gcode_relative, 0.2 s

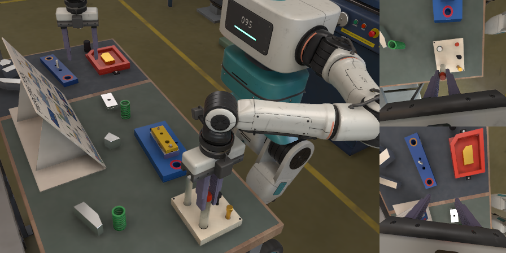R 519 -400 978, 0 0 -100, -94 34 0, 78. L 478 336 966, 0 0 -100, -100 -4 0, 20. Base. Camera 830 757 1634, -43 -64 -64, -85 52 7

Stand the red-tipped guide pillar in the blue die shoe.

T2 G91 G1 X-6.3 Y-5.6 Z36.3 A0.0 B0.0 C0.0 S0.3
